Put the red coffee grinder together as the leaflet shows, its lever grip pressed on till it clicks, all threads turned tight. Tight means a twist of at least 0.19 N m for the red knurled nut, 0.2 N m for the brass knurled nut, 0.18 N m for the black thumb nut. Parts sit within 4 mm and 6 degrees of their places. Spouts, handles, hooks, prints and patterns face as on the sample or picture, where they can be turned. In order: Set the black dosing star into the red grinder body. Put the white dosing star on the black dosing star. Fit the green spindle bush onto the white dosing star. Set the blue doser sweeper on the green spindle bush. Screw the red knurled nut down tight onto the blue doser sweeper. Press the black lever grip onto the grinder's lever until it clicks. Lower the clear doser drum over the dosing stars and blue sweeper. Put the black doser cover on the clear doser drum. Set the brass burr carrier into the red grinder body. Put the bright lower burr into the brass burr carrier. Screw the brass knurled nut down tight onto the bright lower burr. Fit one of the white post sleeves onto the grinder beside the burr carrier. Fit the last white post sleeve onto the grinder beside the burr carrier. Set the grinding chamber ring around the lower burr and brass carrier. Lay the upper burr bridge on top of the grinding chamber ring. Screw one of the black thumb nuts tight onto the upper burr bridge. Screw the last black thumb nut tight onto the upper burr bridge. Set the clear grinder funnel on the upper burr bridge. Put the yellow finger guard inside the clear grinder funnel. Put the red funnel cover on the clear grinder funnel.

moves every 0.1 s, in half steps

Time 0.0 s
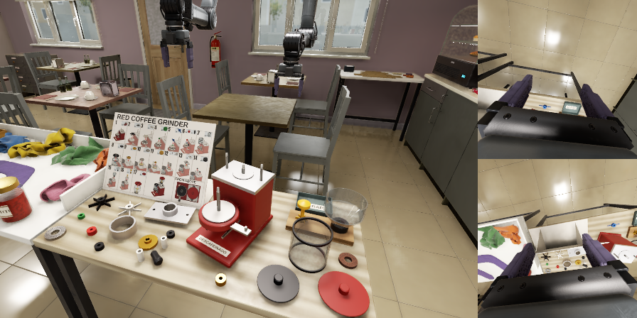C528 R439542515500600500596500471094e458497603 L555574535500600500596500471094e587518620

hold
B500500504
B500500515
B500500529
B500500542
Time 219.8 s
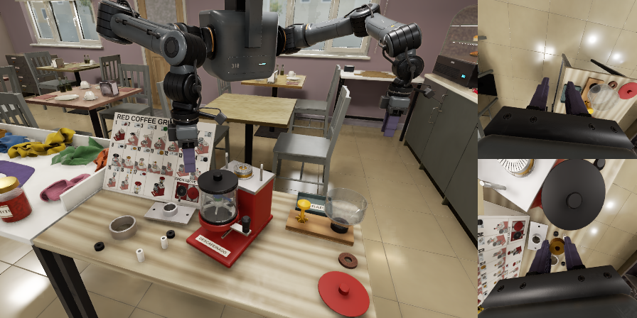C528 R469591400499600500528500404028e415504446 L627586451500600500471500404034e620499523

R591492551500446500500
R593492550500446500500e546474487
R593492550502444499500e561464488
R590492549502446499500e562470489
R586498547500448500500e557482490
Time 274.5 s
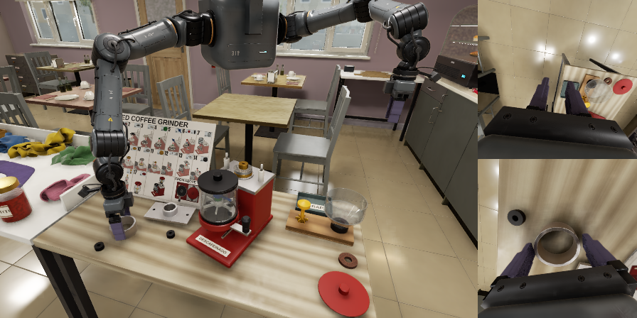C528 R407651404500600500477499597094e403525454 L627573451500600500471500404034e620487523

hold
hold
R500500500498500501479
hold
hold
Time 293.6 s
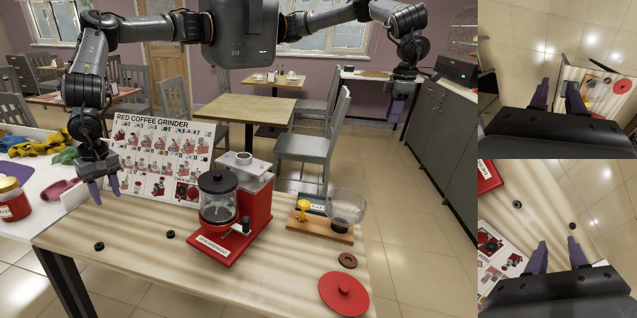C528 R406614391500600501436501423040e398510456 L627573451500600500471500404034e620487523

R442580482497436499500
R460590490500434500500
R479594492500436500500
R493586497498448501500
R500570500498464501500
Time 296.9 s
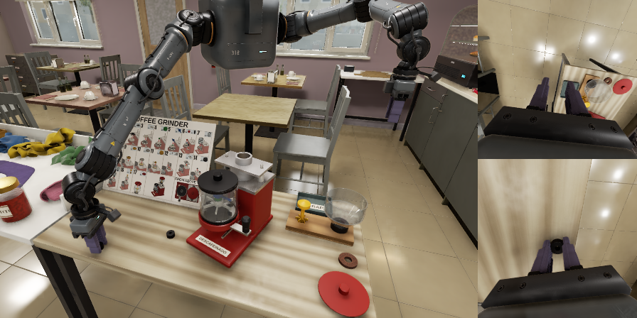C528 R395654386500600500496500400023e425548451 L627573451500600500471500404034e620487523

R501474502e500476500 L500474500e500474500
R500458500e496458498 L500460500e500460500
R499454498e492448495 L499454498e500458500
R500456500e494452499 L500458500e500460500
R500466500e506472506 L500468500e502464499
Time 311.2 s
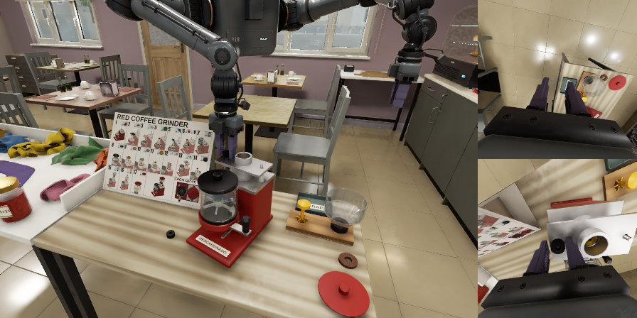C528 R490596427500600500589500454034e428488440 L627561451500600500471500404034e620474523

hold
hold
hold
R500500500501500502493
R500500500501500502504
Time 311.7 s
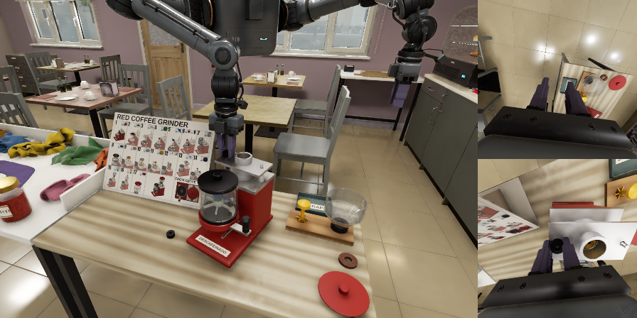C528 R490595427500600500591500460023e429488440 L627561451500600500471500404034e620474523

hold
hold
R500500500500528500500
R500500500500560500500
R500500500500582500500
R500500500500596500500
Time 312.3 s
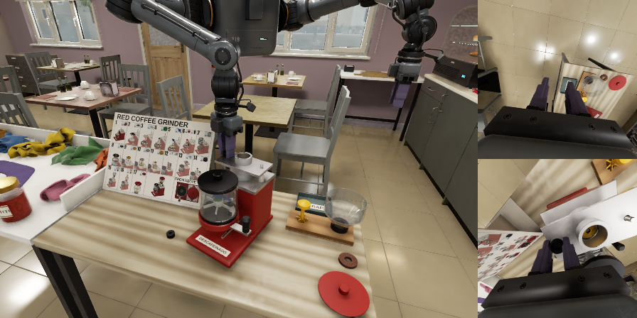C528 R490595427500600500569500427023e428490440 L627561451500600500471500404034e620474523

R500500500500600500500
R500500500500602500500e496508500
R500500500500604500500
R500500500500602500500
R500500500500602500500
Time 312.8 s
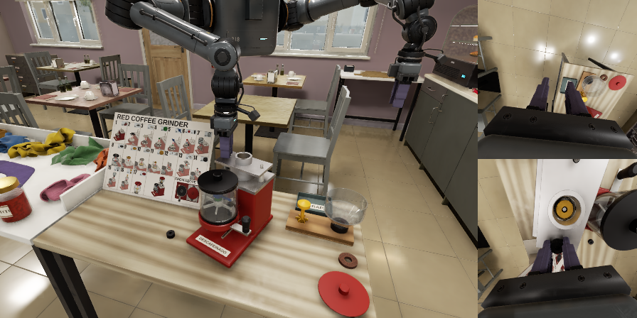C528 R490596427500600500478500402023e426494440 L627561451500600500471500404034e620474523

R500500500500604500500
R500500500500602500500
R500500500500602500500e496508500 Le499500498
R500500500500604500500
R500500500500602500500
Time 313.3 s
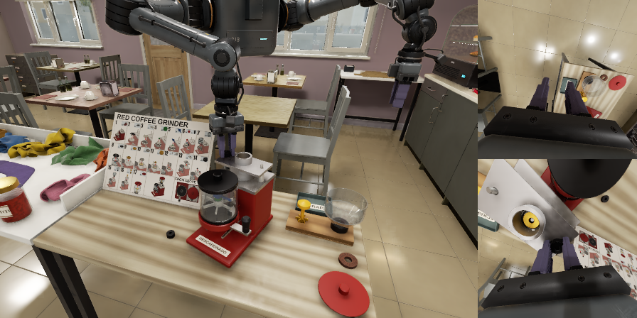C528 R490596427500600500403500475023e425497441 L627561451500600500471500404034e620474523

R500500500500602500500
R500500500500604500500e498508501
R500500500500604500500
R500500500498602501500
R500500500498602501500
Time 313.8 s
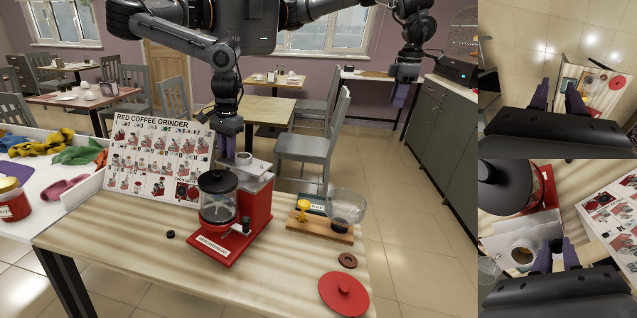C528 R490596427500600500426500567023e424501441 L627561451500600500471500404034e620474523

R500500500500602500500e500504500
R500500500500602500500e503490498
R500500500500602500500
R500500500500604500500e500502500
R500500500500604500500
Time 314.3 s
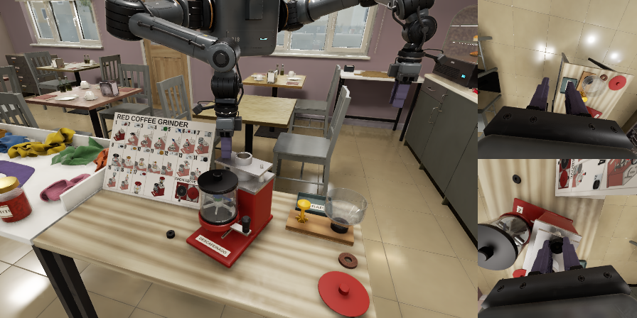C528 R490596427500600500515500599023e424501441 L627561451500600500471500404034e620474523

R500500500500602500500e502494499
R500500500500602500500
R500500500500602500500e500500500
R500500500500600500510
R500500500500588500500
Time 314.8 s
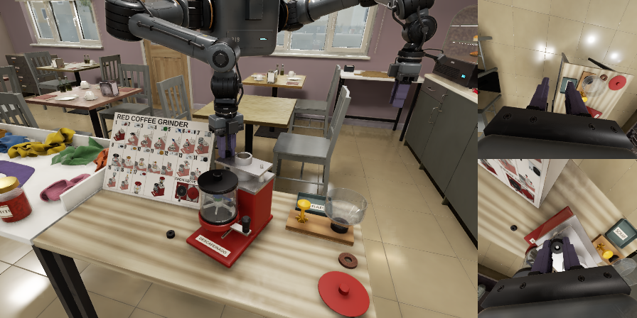C528 R490596427500600500586500552023e424501441 L627561451500600500471500404034e620474523

R500500500500570500500
R500500500500540500500
hold
hold
hold
hold
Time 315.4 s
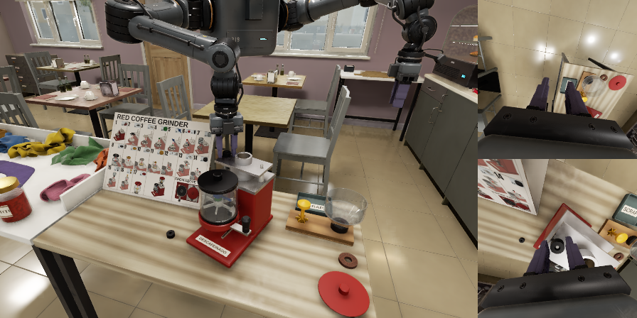C528 R490596427500600500598500521033e423503442 L627561451500600500471500404034e620474523

R500500500500472500500
R500500500500440500500
R500500500500418500500e503488498
R500500500500404500500
R500500500500400500500
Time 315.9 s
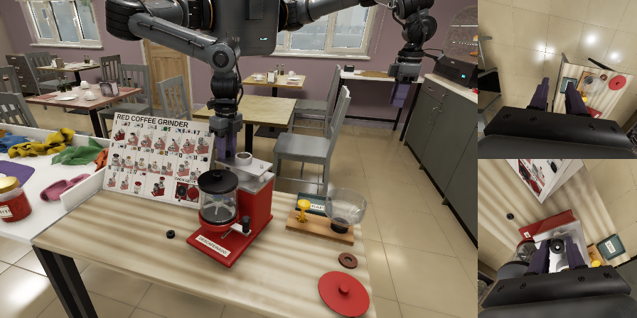C528 R490596427500600500562500578033e424501441 L627561451500600500471500404034e620474523

R500500500500398500500e503484498
R500500500500396500500
R499500498500398500500
R500500500500398500500
R500500500500398500500e505488497
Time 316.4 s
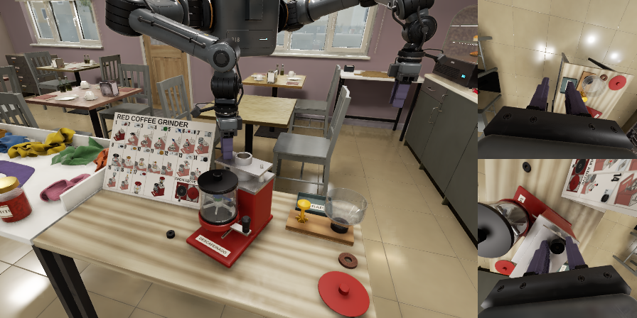C528 R490596427500600500469500595033e425498441 L627561451500600500471500404034e620474523

R500500500500398500500
R498498501500398500500
R500498500500396500500e505482497
R502500499500396500500
R500502500500398500500
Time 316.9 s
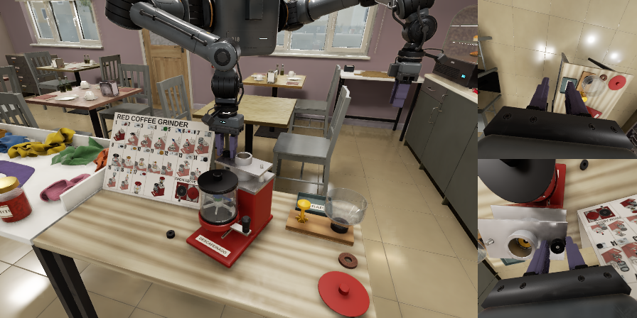C528 R490596427500600500404500526033e426494440 L627561451500600500471500404034e620474523

R498502501500398500500
R498500501500398500500e506480498
R502498499500398500500
R502498499500398500500
R500500500500398500500
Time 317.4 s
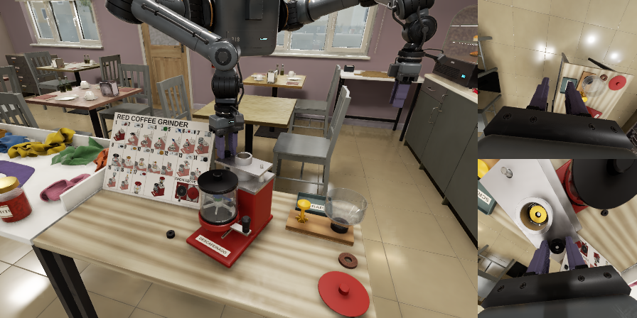C528 R490596427499600500425499434033e428490440 L627561451500600500471500404034e620474523

R498500501500398500500
R500500500502396499500e496498500
R500500500502396499500
R500500500500398500500
R500500500500398500500e500502500
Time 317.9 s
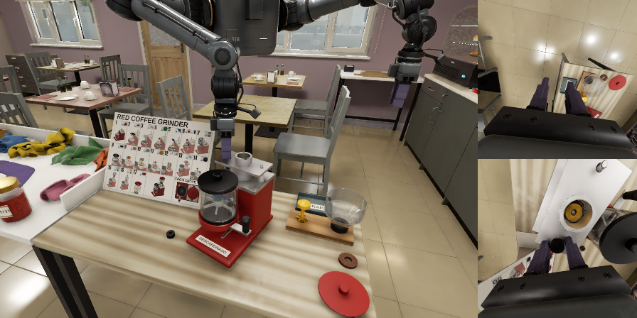C528 R490596427500600500514500401033e428488440 L627561451500600500471500404034e620474523

R500500500500398500500
R500500500500398500500
R502500499500400500484
R500500500500412500500
R498500501500432500500
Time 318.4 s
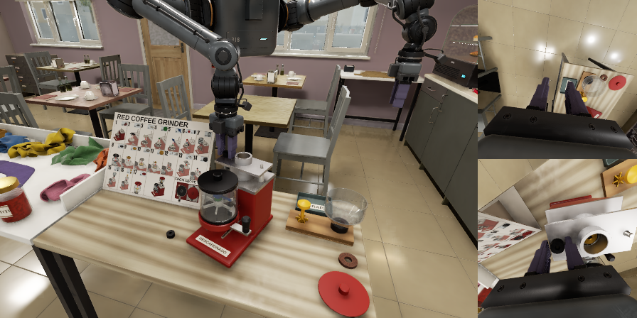C528 R490596427500600500583500444031e429487440 L627561451500600500471500404034e620474523

R500500500500462500500
hold
R500500500500498500500
R500500500500500500493
R500500500500500500504
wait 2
R500500500500528500500
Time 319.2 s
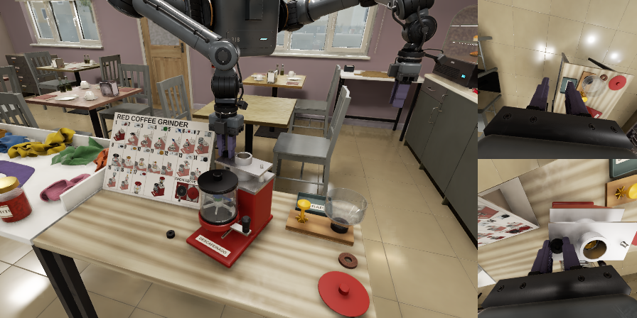C528 R490596427500600500591500460023e429486440 L627561451500600500471500404034e620474523

R500500500500560500500
R500500500500582500500
R500500500500596500500
R500500500500602500500e496508500
R500500500500602500500
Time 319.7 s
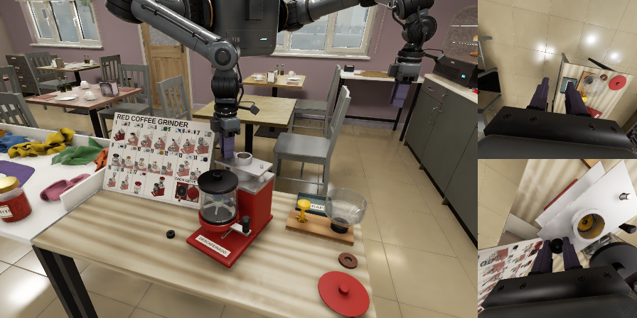C528 R490596427500600500536500407023e428490440 L627561451500600500471500404034e620474523

R500500500500602500500
R500500500500602500500
R500500500500602500500
R500500500500602500500
R500500500500604500500e496508500
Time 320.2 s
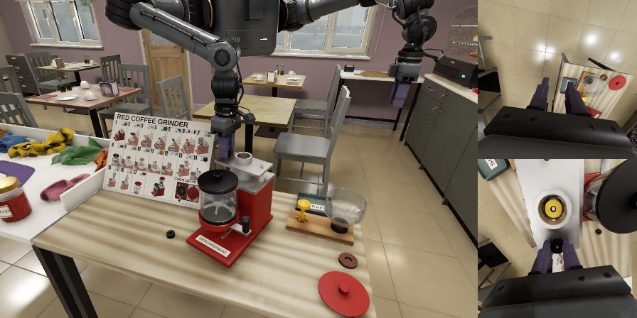C528 R490596427500600500442500418023e426495440 L627561451500600500471500404034e620474523

R500500500500604500500
R500500500500602500500
R500500500500602500500
R500500500500602500500
R500500500500602500500e498508501
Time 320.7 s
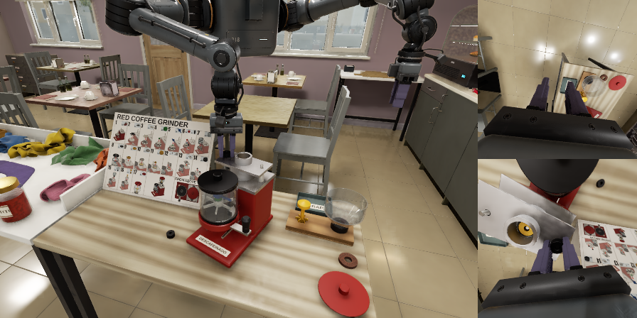C528 R490596427500600500400500504023e425498441 L627561451500600500471500404034e620474523

R499500498500604500500
R499500498500604500500
R500500500500602500500
R500500500500602500500e500508500
R500500500500602500500
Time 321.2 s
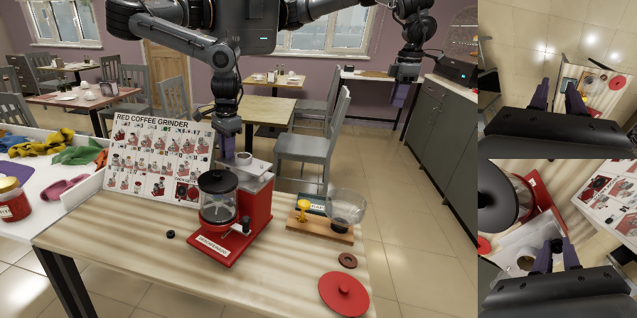C528 R490596427500600500440500580023e424501441 L627561451500600500471500404034e620474523

R500500500500602500500e500504500
R500500500500604500500e502494499
R500500500500604500500
R500500500500602500500e500500500
R500500500500602500500
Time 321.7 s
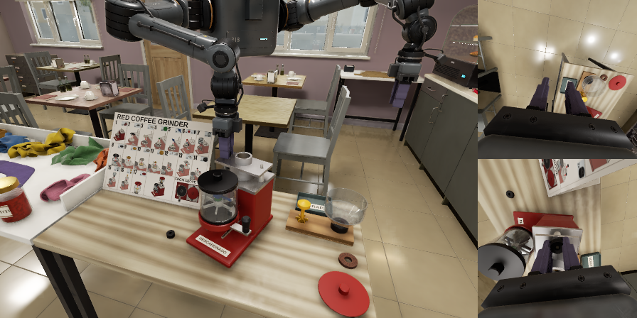C528 R490596427500600500534500594023e424501441 L627561451500600500471500404034e620474523

R500500500500602500500e502496499
R498500501500600500510
R498500501500588500500e500500500
R500500500500570500500
R500500500500538500500
